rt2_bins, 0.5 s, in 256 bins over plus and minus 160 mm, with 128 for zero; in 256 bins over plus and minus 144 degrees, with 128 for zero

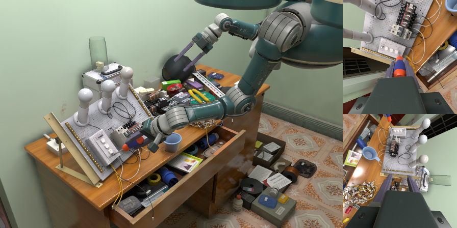R 439 96 431, 44 57 -69, 75 19 63, 42. L 353 454 273, 72 15 -67, -50 -55 -67, 25. Camera -317 1025 909, 56 -65 -51, -75 -66 0

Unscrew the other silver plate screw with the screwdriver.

0 128 128 128 128 128 128 120 128 129 128 87 135 164 255
